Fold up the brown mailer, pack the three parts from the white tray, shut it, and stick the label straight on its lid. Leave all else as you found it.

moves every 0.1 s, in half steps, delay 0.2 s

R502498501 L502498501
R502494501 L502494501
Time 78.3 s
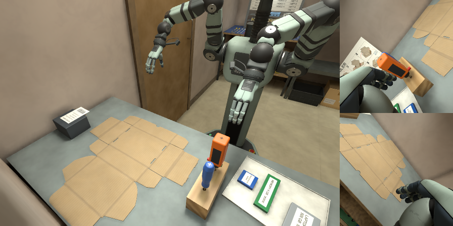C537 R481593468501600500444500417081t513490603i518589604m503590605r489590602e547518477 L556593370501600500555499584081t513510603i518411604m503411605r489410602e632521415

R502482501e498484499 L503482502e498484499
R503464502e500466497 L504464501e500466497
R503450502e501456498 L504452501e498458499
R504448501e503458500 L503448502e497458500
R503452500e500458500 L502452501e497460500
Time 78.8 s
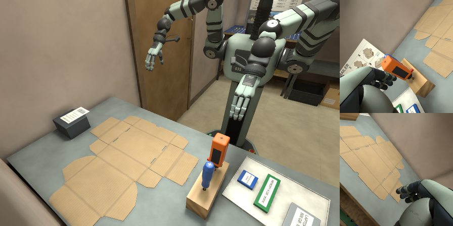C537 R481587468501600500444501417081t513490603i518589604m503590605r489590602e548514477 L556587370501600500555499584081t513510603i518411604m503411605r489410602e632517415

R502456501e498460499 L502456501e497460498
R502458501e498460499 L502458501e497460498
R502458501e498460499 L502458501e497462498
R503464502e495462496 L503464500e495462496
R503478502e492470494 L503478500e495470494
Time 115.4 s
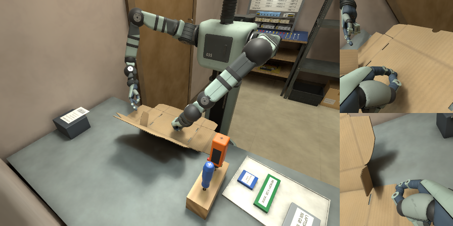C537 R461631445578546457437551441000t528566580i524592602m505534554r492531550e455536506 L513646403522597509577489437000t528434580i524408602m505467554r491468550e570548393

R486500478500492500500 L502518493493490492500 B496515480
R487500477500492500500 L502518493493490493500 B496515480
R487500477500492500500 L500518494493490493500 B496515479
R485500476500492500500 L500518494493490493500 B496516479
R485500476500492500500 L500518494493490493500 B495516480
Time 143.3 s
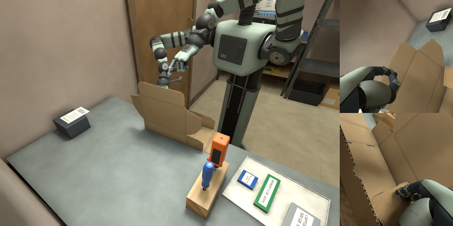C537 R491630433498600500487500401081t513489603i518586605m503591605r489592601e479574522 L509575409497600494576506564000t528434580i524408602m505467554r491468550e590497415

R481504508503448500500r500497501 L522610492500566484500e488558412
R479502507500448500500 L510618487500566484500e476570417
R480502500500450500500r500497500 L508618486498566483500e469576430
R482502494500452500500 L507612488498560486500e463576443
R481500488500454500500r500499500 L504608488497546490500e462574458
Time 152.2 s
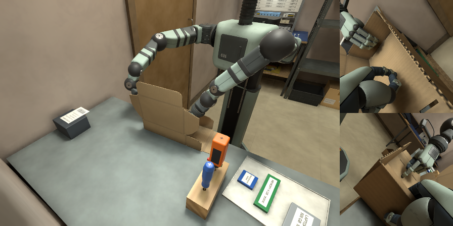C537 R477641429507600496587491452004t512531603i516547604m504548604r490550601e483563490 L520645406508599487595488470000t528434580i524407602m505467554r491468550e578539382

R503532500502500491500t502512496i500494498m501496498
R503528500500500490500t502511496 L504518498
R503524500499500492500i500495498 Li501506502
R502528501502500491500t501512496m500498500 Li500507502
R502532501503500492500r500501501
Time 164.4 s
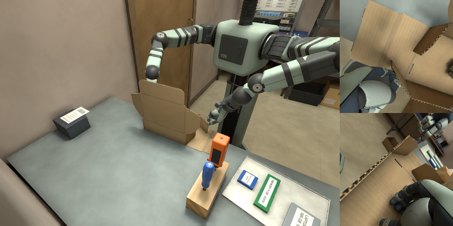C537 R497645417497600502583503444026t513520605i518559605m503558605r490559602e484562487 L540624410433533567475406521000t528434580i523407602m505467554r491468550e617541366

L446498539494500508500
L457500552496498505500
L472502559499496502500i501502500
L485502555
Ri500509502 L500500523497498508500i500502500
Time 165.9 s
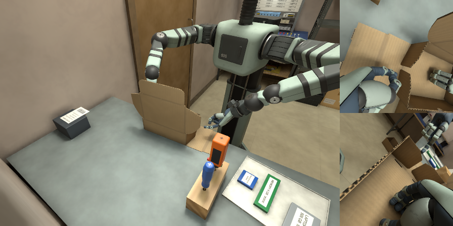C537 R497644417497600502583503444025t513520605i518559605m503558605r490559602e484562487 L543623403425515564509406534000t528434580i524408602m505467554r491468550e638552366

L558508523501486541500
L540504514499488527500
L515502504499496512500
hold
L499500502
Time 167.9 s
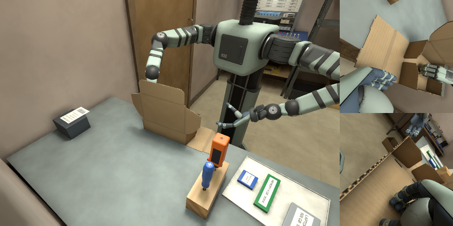C537 R497644417497600502583503444026t513520605i518558605m504559605r490559602e485562487 L559624408419486556539415535081t513511603i517411604m503411605r490410602e660565375

hold
hold
Rm499500500
hold
hold
Ri500510502
hold
hold
hold
Ri500511501
hold
hold
hold
Rm501500500
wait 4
Ri500510502
hold
hold
hold
L511516506490488510500t500492501i500507501m500503500r500503500
L524534508479476517500t500489501i500511501m500507500r500506500
L532540507482478514500t500487501i500513501m500510500r500509500
L532540507487486510500t500493500i500507500m500511500r500510500
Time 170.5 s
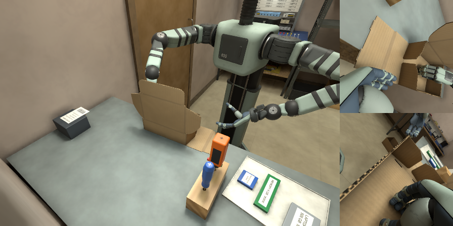C537 R497644417497600502583503444026t513520605i518558605m504559605r490559602e485562487 L559624408418486556539416537081t513511603i517412604m503411605r490410602e658566374

L531540509486486512500t500494500i500505500m500505500r500510500
L528542509483482515500m500505500r500504500
Ri500511501 L522556507482482516500t500495500i500503500m500501500r500503500e472600526
L510566503483484515500t500499500i500500501m500503500e485600539
L493558489485488513500e487576536
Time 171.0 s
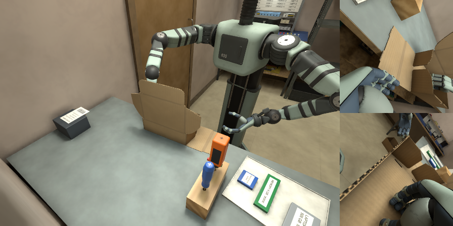C537 R497644417497600502583503444026t513520605i518558605m504559605r490559602e485562487 L568636410411482542541430558059t513496604i517426605m503423605r490424602e646583372

L477540477486492512500i500499500m500502500e489550527
L473508473487492510500e498524516
L476480476489492511500e508506506
L479456481481496511500e520490500
L480442484473498509500e528478497
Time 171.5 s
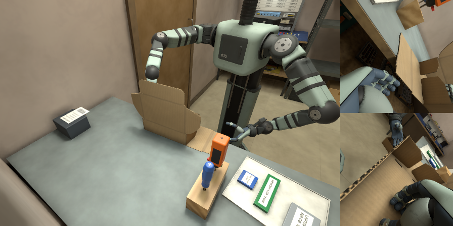C537 R497645417497600502583503444026t513520605i518559605m504559605r490559602e485562487 L566648407410477537543444571056t513494604i517426606m503426605r490425602e643600380

L474442482461500508500e524478496
L466450481449502506500e509482492
L464460484442504506500i501501500
Ri501511502 L464468484442506503500
L464472487440510499500
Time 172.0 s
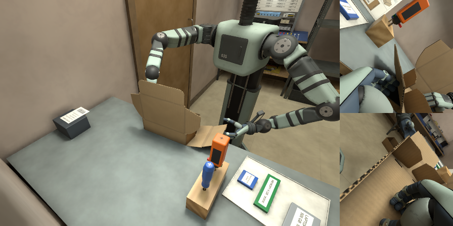C537 R497645417497600502583503444026t513520605i517559605m504559605r490559602e484562487 L559635402411481542546474585056t513495604i517426605m503426605r490425602e648596379

L466474491442514496500
L468476495445518492500i501499500
L471480498445520492500
L473482499444520494500i501498500
L472482501445520495500
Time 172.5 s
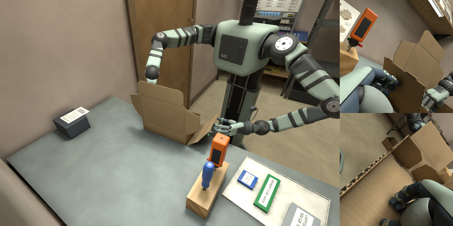C537 R497644417497600502583503444026t513520605i518559606m504559605r490559602e484562487 L550628399417509555556520581055t513495604i518428605m503426605r490425602e646588374

Ri500511501 L469484501445522495500
L466486504445526495500i500498500
L465486506447526494500
L465486506446524491500
L464488507447524489500
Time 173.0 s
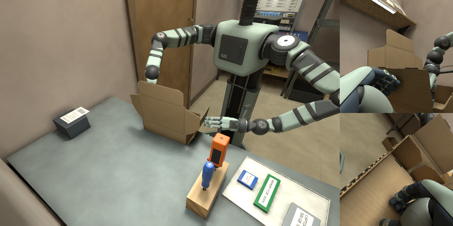C537 R497644417497600502583503444026t513520605i518559605m504559605r490559602e484562487 L542625399430542558571552547056t513495604i518427605m503426605r490425602e644579370

L464490510449526488500i499499500
Ri500510502 L461492510447528489500
L460498512447530489500
L457506512447532489500
L456516514450534489500
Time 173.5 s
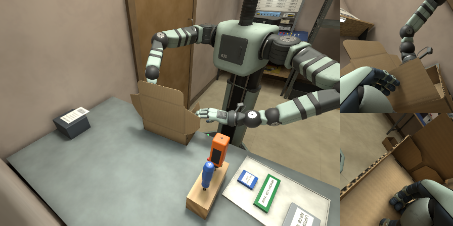C537 R497644417497600502583503444026t513520605i518559605m504559605r490559602e484562487 L534623400447571546581558505056t513495604i518426605m503426605r490425602e638569366

L456526517453528476500
Ri499511501 L461532518459518465500e400460501
L475538513470508467500i501500500e417474506
Ri500512501 L487542507483502474500m500497501
Ri500511501 L498528503491500485500i500501500
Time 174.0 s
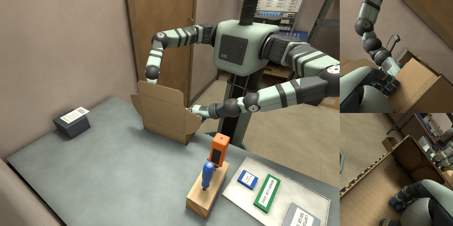C537 R497644417497600502583503444025t513520605i518558606m504559605r490559602e484562487 L523628403472595517584532456055t513495604i517426605m503428605r490425602e616559364

L500510500
Ri500510501
R501520506
Ri500510501
L499504502499500494500t500497500i500503500r500502500
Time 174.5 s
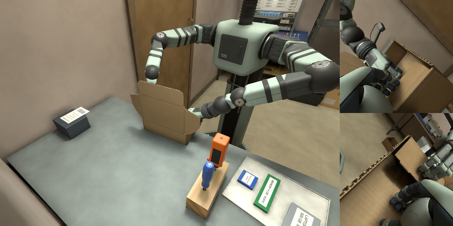C537 R497644417497600502583503444026t513520605i517559605m504559605r490559602e484562487 L522634403484598508586518452057t513495604i518426605m503425605r490425602e608557365

L498514503490500480500t500494500i500505500r500505500
L498522503482500468500i500501500
Ri500509502 L498524503485498470500t500495500i500499500r500505500
Rm499500500 L500522500491498483500i500502500m500501500
L504522498496500492500t500494500i500506500m500502500r500501500
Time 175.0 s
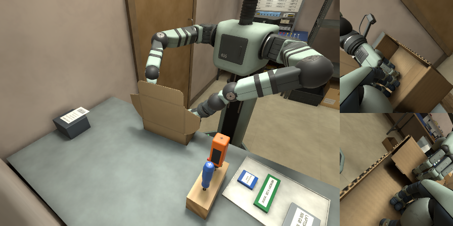C537 R497645417497600502583503444026t513520605i517560605m504559605r490559602e484562487 L522637403499600500588501452051t513490604i517428605m503425605r490430602e601554367

Ri501508501 L507522495t500494500m500503500r500501500
L505520497t500494500i500505500
L504516498t500495499i500505500m500503499
Lt500495499i500505500m500503499r500501500
Ri500508502 Li500505500m500503500
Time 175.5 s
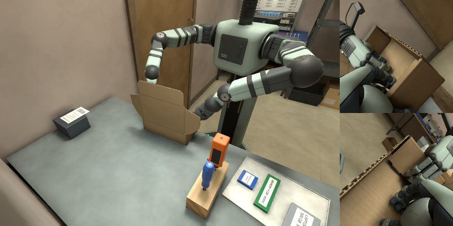C537 R497644417497600501583503444026t513520605i518559605m503559605r490559602e484562487 L523642403505600498588494452042t513484604i517432605m503428606r490432602e596554369

Lt500494499i500505500m500503500r500501500
Lt500493499i500506499m500503500r500501500
Ri500508501 Lt501492499i500506499m500503500r500502500
Lt501490499i500507500m500503500
Lt501489498i500507500m500503500r500502500
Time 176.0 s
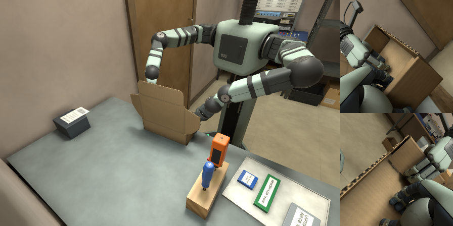C537 R497644417497600501583503444026t513520605i518559606m503559605r490559602e484562487 L524643403505600498588494452035t513481604i517436605m504433605r490433602e596554368

L500500500t501487497i500508499m500503499r500502500
L503500500t501486496i500509498m500504499r500502500
L503500500t501485496i500509498r500503499
L501498498t501485496i500508498m500503500
L503498500t501485496i500510498m500503500r500503500
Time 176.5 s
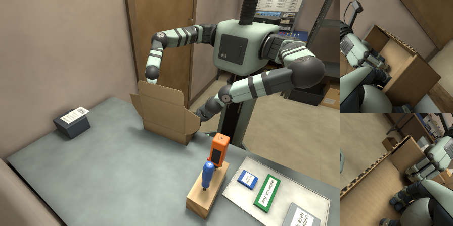C537 R497644417497600502583503444026t513520605i518559605m503559605r490559602e484562487 L524643402505600498588494452026t513477603i518440605m504438604r490436602e596554368

L504500498t502484496i499511498
L504500498t502484495i499513497m500504499r500502500
L504500498t502483494i499514496m500505499r500503500
L505498497500500503500t502482494i500515496m500506499
L505498497502500507500t502481493i500516496
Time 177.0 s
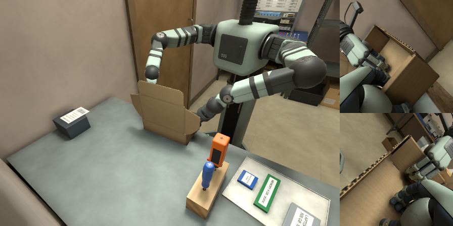C537 R497644417497600502583503444026t513520605i518559605m503559605r490559602e484562487 L525643402505600498588495452022t513474603i517440605m504439604r490439602e598554368

L505498497505500509500t502481493i500517496m500507499r500504499
Ri500507501 L507496498507500511500t502480492i499518495m500507498
L507496498507500513500t502479491i499519494m500508497r500504499
Ri500506501 L505494497507500513500t502479491i499519494m500508497r500504499
Lt503479491
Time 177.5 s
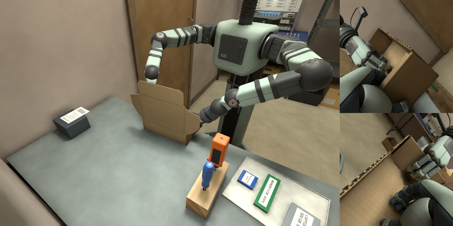C537 R497644417498600501583503444026t513520605i518559605m503559605r490559602e484562487 L526643402498600501588502452018t513471603i518442605m503441605r490441602e602556366

hold
Lt503481492i500514495r500502500
Lt502481491i500513495m500503500
L498494503500500503500
Rm501500501 L498494503502500504500t502480491i499514495m500504500r500502500
L499492502503500505500t502479490
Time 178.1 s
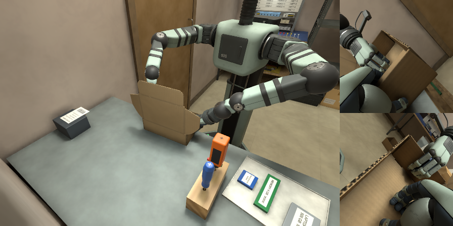C537 R497645417497600502583503444025t513520605i518558605m503558605r490559602e484562487 L527643401493600504587508452005t513466602i518450604m503448603r490446601e606558365

L499492502503500505500i499515494m500504499e512510497
Ri499507502 L498494503t502478490m500505498r500502500
Rm500501500 Li498516494
Ri499508502
hold
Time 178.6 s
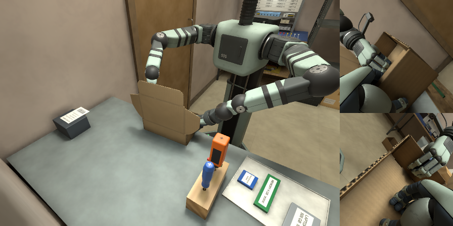C537 R497645417497600502583503444025t513520605i518558605m504558605r490559602e484562487 L527642401489599506587512453004t513466603i519450605m503449604r490447601e608560365

Lt503477488m501505498r500502500
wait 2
Ri500508501 L497500500t503481492i501513495m500504499
L497510500503500502500t502485494i501511496m500503499
L497522500506500502500t501487495i500509496m500502499
L499532502507500501500t501488495i499508497m500501499
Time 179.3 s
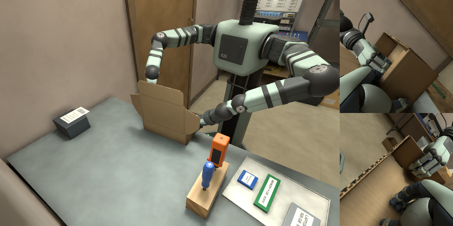C537 R497644417497600502583503444025t513520605i517558606m504559605r490559602e484562487 L526642401489599506587513452004t513467603i517451605m504449604r490449602e608560365

Ri501509502 L500536500506500499500t501489496i499507497
L500532500506500499500i500506498
R498522506 L500530500507500501500t501490497i500505498r500499500
Ri501509501 L502534501506500499500t501487496m500499501r500501500
R498522506 L503536500505500497500
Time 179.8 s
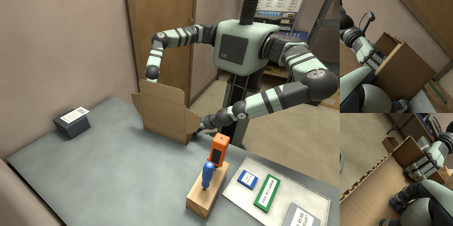C537 R497644417497600501583503444025t513520605i517558606m504559605r490559602e484562487 L526646401486598513586519453006t513469604i518452604m504450603r490450601e608564365

Ri501510501 L503536500r500501500
Lt501487496
hold
L503536500504498495500
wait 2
R499514504i502510501 L500526500502500497500t501485495i499505499m500501500r500501500
R496506502 L498516499t502479491i499508497m500502499
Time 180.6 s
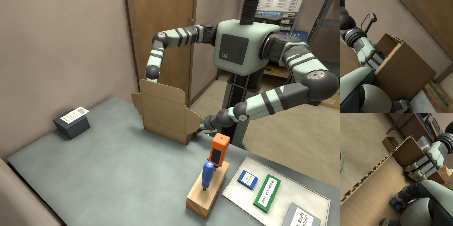C537 R497644417497600501582503444026t513520605i517558605m504559605r490559602e485562487 L526646401484598514586520454007t513470604i518453604m504449604r490450602e609565365

R490500497503502502500 L494506495501500498500t502478491i499509497r500502500
R484496488i501508501 L486498489502500501500i500509496m500502499
R473496476502504501500i500505501 L474498475502502501500r500503499
R465496467500506500500i499501500 L462498460502506501500i500511495
R460498464499506502500i499498500 L453498453502508501500
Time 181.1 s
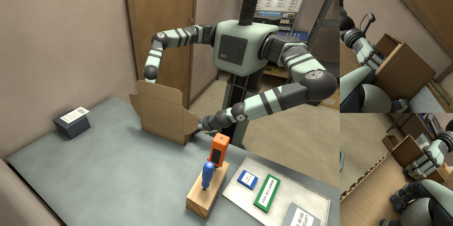C537 R494644415496600503582505442030t513520605i519566606m504559605r490559602e485562486 L523646399485598514586520453005t513468604i517452605m503450604r489450602e608564365

R460498464500506503500i499496500 L451498452500506500500
R466498469i499495499 L459500458500504500500
R474500477499504502500i500495499 L469500468502504501500
R487500490i500496499 L484500485
Ri500497500
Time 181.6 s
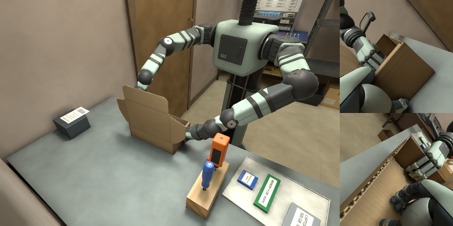C537 R484644405496600504579505439028t513520605i518563606m504559605r490559602e493564473 L512646387486598515583520448005t513468604i518451605m503450604r489450602e597564368

R502500504
hold
hold
L502500501
hold
R503498505 L503500502
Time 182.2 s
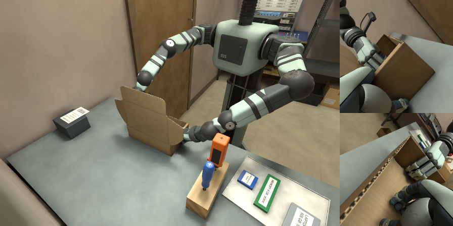C537 R482644403496600503578505438026t513520605i518559606m504559605r490559602e496566470 L510646385486598516583520448005t513468604i518451605m503450604r489451602e595565369

R505498507 L503500502500500500500
hold
hold
hold
R501480506500498500500t500497500i500503500m500503500r500503500 Lt501490497i500506498m500501500r500502499
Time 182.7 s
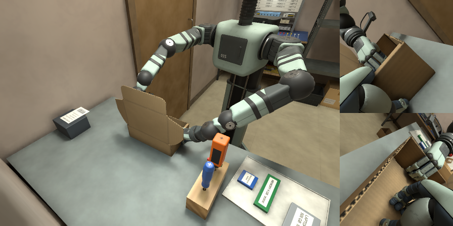C537 R482644404496600503578505438026t513520605i518559606m504559605r490559602e495566471 L510646385486598515583520448005t513468604i518451605m503450604r489450602e595565369

R498458509t500493500i500506500m500506500r500507500 Lt500501500i500501500m500501500r500501500
R493438512t500490500i500509500m500509500r500510500 Li500499500m500499500r500499500
R485426516498500499500t500489500i500511500m500510500r500511500e491462511
R472420529498502496500t500488500i500511500m500511500r500511500 Lt500500499i500499500m500498500r500498500
R456422544497508495500 Li500498500m500498500r500498500
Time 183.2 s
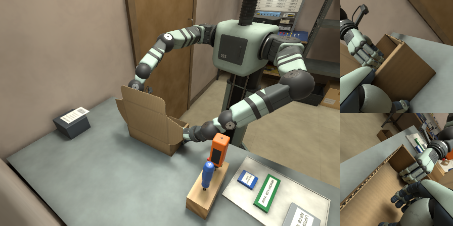C537 R481636405496600503579506438037t512515605i518564606m504565605r489565602e493560473 L510646385486598515583520447008t513470604i518450605m503450604r489450602e595565369

R437438565493520489500 L502496501t500504500i500495500m500495500r500495500
R427458577491530483500 L502488504497500500500t500511500i500490500m500491501r500492500
R433472572491538473500 L499480504493500499500t500514500i500487500m500488501r500491500
R449478559493546467500 L500472503491500498500t500514500i500488500m500487501r500490500e501484498
R461484546496550464500 L503466502492498497500r500491500
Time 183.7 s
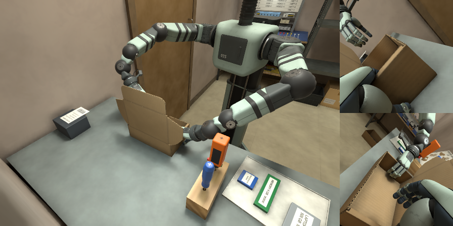C537 R465618419506600497567494426060t512503605i518575606m504575605r489576602e485551488 L510644385486598514583519447023t513477604i518442605m503442604r489443602e596564368

R470488538497548462500 L502462504494498498500
R477488533498548460500e488536544 L500456503494498495500m500499500
R481490531500548462500e490538548 L503452502493496492500m500501500
R482492529498548463500e493542558 L508446503495494491500
R485492529497548462500 L514446501496490492500
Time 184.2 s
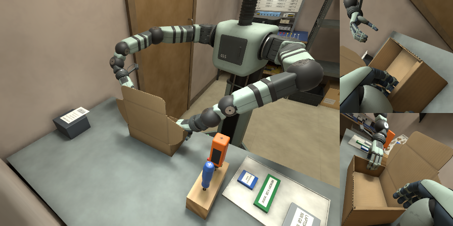C537 R456613429537592484521475405060t512503605i518575606m504575605r489576602e479558506 L510634385489599507584513448044t513488604i518433605m503431605r489433602e597556368

R485492529497548462500 L529454495498480493500
R483490528500548462500 L547462489498470493500
R485488526500548462500 L555470485499466494500
R486490527497548462500 L559474483498464496500
R486492527497548462500 L559474483498462496500
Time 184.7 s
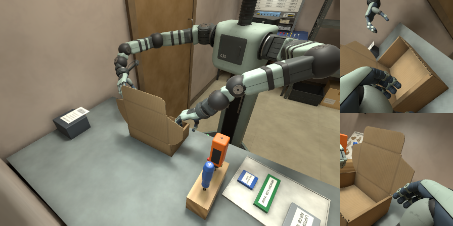C537 R451610436555575462468477408060t512503605i518575606m504575605r489576602e478570525 L517622384496600502593505464044t513489604i518433605m503432605r489432602e604546367

R486490527497548462500 L557474486501462496500
R486490527498548463500 L555474485501464496500e551494499
R487490526498546463500e517502549 L552476485499468494500
R493494515498528476500 L533484490500480497500
L512496497
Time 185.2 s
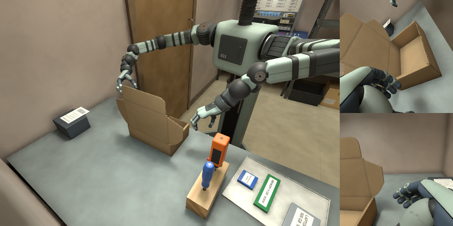C537 R446607443554554436426495433060t512503605i518575606m504575605r489576602e484577543 L532615379499600501600501498044t513489604i518433605m503432605r489432602e621542366

L503502500
hold
hold
hold
R504496501 L504496501
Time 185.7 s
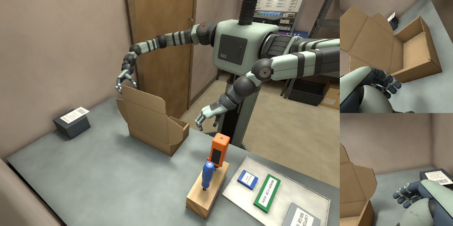C537 R445607443553550431420500439060t512503605i518575606m504575605r489576602e485577547 L535614378500600501600500504044t513489604i518433605m503432605r489432602e624541366

R504496498
hold
hold
L503498502
L503498502
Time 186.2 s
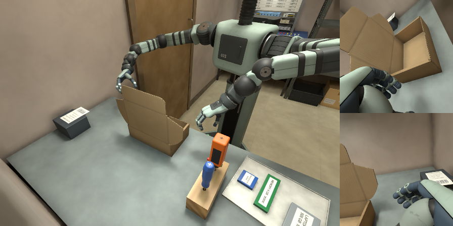C537 R446607443553550431421500439060t512503605i518575606m504575605r489576602e485577547 L535614378500600500600500504044t513489604i518433605m503432605r489432602e624541366

E508498
E530492
E555486
E568482
E558485
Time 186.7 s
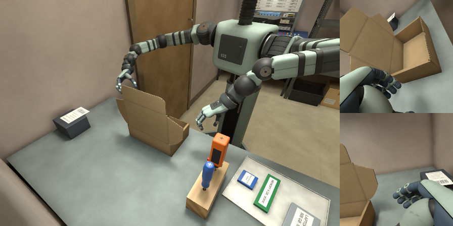C537 R446607443553550431421500439060t512503605i518575606m504575605r489576602e485577547 L535614378500600500600500504044t513489604i518433605m503432605r489432602e625541366

hold
hold
hold
hold
hold
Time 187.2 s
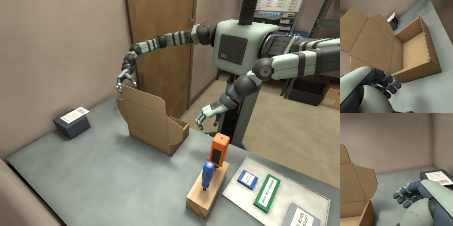C537 R446607443553550431421500439060t512503605i518575606m504575605r489576602e485577547 L535614378500600500600500504044t513489604i518433605m503432605r489432602e625541366

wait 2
L516452484500484500500t500504500i500496500m500497500r500496500
L528406466500470500500t500507500i500493500m500493500r500493500
L534386462500466500500t500510500i500490500m500490500r500490500
L537388462500466500500t500511500i500489500m500489500r500489500
L535390456500462500500t500512500i500491500m500489500r501489500e524464520
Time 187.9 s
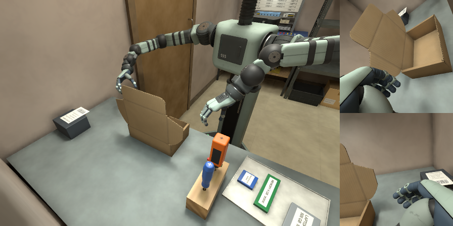C537 R446607443553550431421500439060t512503605i518575606m504575605r489576602e485577547 L539601373500600500598500518053t513493604i518428605m503428605r489427602e629537368

L539400451500456500500t500511499i500490499m500489500r501490500e514466520
L549428437501446497500t500508499i500492499m500491500e513472515
L560460425501434497500r500495500e510474515
L565500419500430500500e509480513
L564528417500430500500e504484509
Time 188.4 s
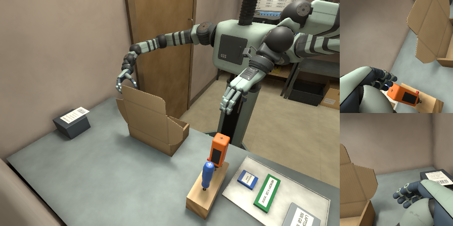C537 R446606443553550431421500439060t512503605i518575606m504575605r489576602e485577546 L550577359500600501582500558081t512509603i518412604m503411605r490413602e636528373

L564552417500430500500e492486506
L562566421499430498500e481492501
L560572422499432498500e469494497
L560572422500434500500e460500491
L562570424500434500500e450504488
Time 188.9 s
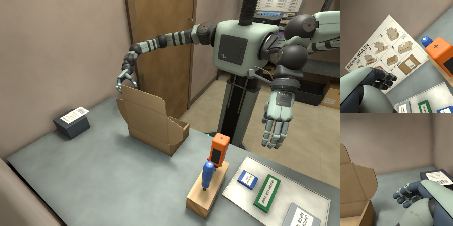C537 R446607443553550431421500439060t512503605i518575606m504575605r489576602e485577546 L567588337500600501528499596081t512510603i518411604m503410605r490410602e637524375

L562570424500434500500e443514484
L560572422500432500500
L562572424499432498500
L562574424499434498500
L558576429498438501500
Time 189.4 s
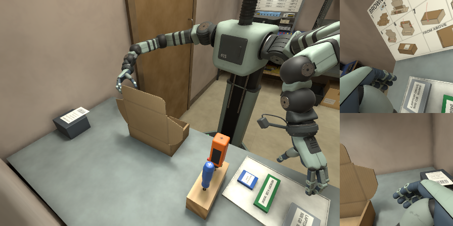C537 R446606443553550431421500439060t512503605i518575606m504575605r489576602e485577547 L583608315500600501466499594081t512510603i518411604m503410605r490410602e624527372

L544590448498454501500
L527596469498472501500
L513562487498488501500
hold
L502498503
